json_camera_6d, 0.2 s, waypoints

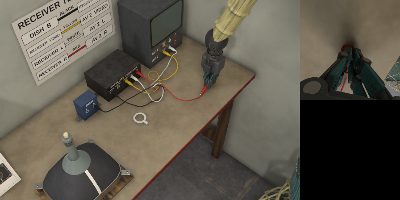R 256 -78 1480, 3 64 76, 76 49 -44, 5. Base. Camera 1119, -3 -64 -77
{"arm": {"position": [0.256, -0.078, 1.480], "rotation": [0.653, -0.591, 0.473, 0.757, 0.486, -0.437], "gripper": 0.005}, "base": [0.000, 0.000, 0.000]}

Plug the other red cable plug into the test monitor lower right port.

{"arm": {"position": [0.257, -0.078, 1.482], "rotation": [0.653, -0.594, 0.471, 0.757, 0.485, -0.437], "gripper": 0.000}, "base": [0.000, 0.000, 0.000]}
